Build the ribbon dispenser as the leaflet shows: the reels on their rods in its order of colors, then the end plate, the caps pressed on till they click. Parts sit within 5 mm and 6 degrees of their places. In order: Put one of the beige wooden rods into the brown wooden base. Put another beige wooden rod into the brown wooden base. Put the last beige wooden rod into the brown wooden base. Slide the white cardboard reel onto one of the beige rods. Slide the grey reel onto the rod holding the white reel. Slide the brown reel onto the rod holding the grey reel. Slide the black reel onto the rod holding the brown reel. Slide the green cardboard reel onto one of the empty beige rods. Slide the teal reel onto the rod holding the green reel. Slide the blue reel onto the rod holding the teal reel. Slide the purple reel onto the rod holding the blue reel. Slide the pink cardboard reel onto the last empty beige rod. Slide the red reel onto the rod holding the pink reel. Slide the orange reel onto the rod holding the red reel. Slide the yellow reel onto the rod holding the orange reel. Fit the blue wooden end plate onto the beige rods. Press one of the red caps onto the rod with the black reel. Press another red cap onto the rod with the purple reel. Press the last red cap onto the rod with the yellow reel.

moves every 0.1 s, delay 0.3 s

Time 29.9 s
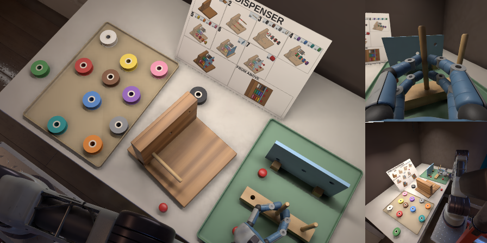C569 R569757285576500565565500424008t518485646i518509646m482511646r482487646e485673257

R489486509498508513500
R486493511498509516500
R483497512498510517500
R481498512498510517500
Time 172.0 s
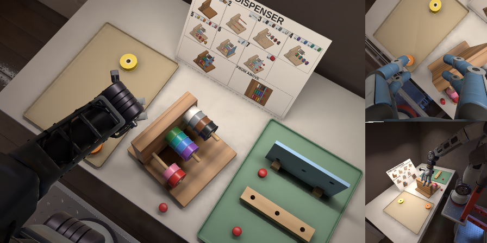C569 R460723342485593532598510517065t518459646i518540646m482541646r482459646e434615250

R467541501484510498500
R471544496484510498500
R474545492484509498500
R480543489485509498500
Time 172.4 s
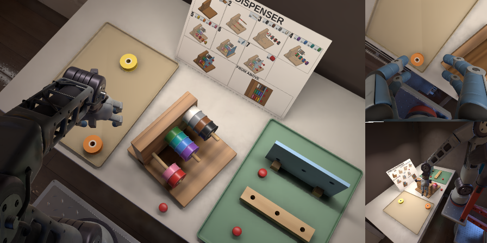C569 R445738344492599512600508501065t518459646i518540646m482541646r482459646e440615263

R485538488487508498500
R490528490490506499500
R494518493494503499500
R498508497
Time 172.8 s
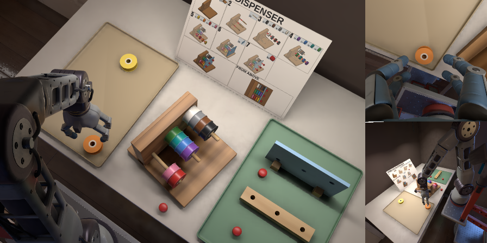C569 R436756340496599490599503487065t518459646i518540646m482541646r482459646e439618287

hold
hold
R500507500t500502500i500498500m500498500r500502500
R501515501t500505500i500495500m500495500r500505500
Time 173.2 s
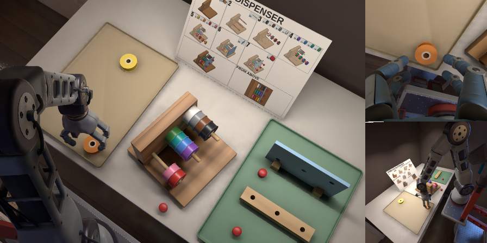C569 R433763338497599483598500483065t518459646i518540646m482541646r482459646e438622297

R501523501
R501527500t500505500i500495500m500495500r500505500
R500523500t500505500i500495500m500495500r500505500
R500514500t500505500i500495500m500495500r500505500
R500506500500500500500t500505500i500495500m500496500r500505500
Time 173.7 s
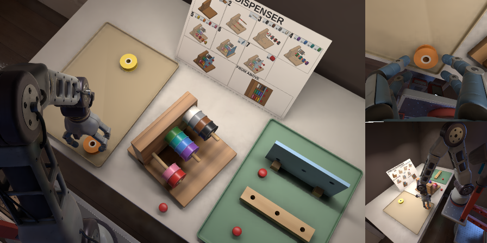C569 R434768338497599483599500483058t518463646i518537646m482537646r482463646e438624303

Rt500505500i500495500m500496500r500504500
Rt500505500i500495500m500496500r500504500
Rt501500500i500499500m500496500r500504500
R500499500t501500500m500500501r500500501
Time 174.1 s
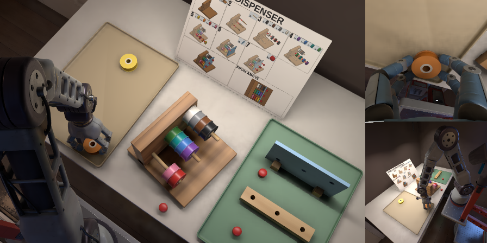C569 R434775338497598483598500483047t518469646i518532646m482532646r482468646e437627310

R500496500t500506499i500492499m500493499r500507499
R500490501t500512497i500484496m500485496r500516496
R502479503502499501500t500515496i500478494m500479494r500521494
R505468506505498501500
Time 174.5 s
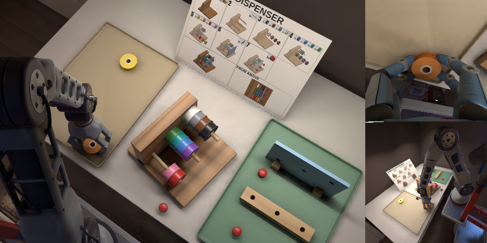C569 R434775338497598483598500483044t519470647i518530647m482530647r482470647e437627310

R510458510509495502500
R514453514513492502500i500480494
R520450514515491502500
R525451512516490503500m500482495
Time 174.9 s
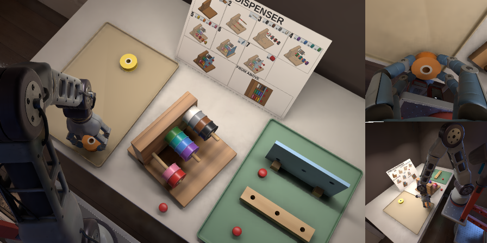C569 R435767339496599486599502484039t519473646i518528646m482528646r482472646e438623301

R531452509517490503500
R535455505517490503500
R539459500517490502500
R542464495516490502500
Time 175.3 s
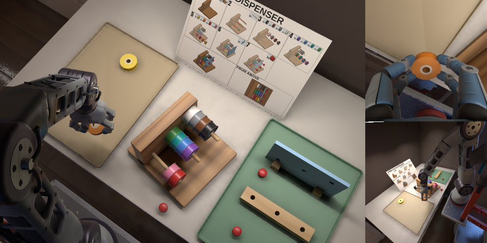C569 R444744346492599509600508500039t519473646i518528646m482528646r482472646e441615271

R544471490515491502500
R546478486515491502500
R547484482515490502500
R548489478515490502500
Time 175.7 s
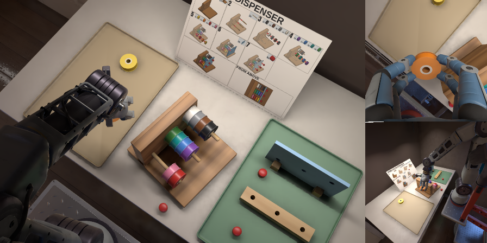C569 R457729346485595529598511514039t519473646i518528646m482528646r482472646e439615258

R548496475516490502500
R549501471516490502500
R549508469517490502500
R547513466517490502500
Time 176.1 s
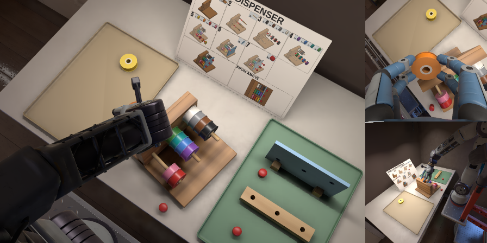C569 R476721340476585546595510529039t519473646i518528646m482528646r482472646e436615256

R544519464517489502500
R540524463517489502500
R536530463517489503500
R532534463517489503500
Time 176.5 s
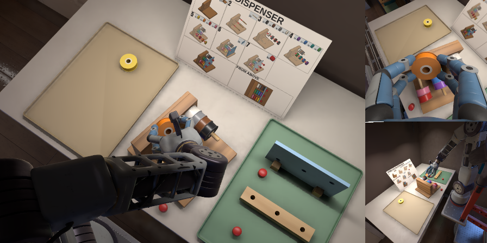C569 R498724326465568564589503545039t519473646i518528646m482528646r482472646e459617265

R528539464517489503500
R523543465517490502500
R516546466517490502500
R510548468517490503500
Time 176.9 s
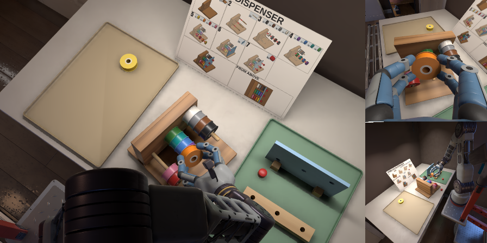C569 R511733313454552572582495557039t519473646i518528646m482528646r482472646e485625263

R504548473516490503500
R500544478514491502500
R497533484510494501500
R497521490506496501500
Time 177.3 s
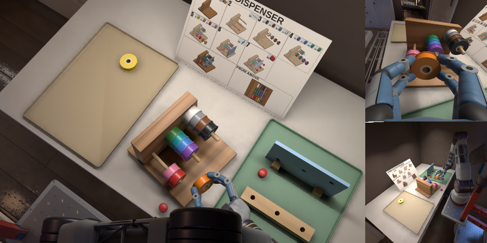C569 R519753297440528575573481566039t519473646i518528646m482528646r482472646e521653252

R498509496
hold
hold
hold
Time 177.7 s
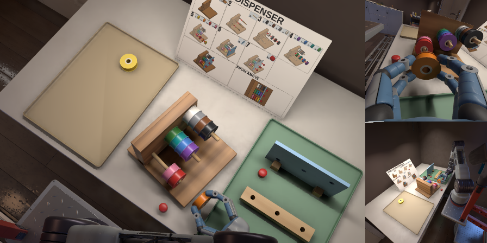C569 R518765292434517573568473568039t519473646i518528646m482528646r482472646e529665249

R496500504
R490500509501500501500
R482500517
R477499523502500502500
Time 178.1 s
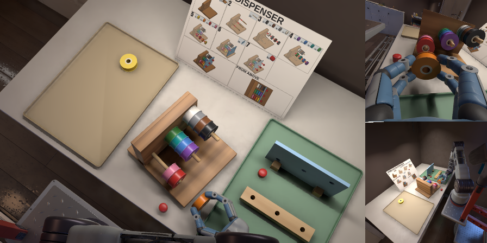C569 R518765291434517573568473568039t519473646i518528646m482528646r482472646e530666249

R477499523
R480499519501500501500
R484499515
R487499514
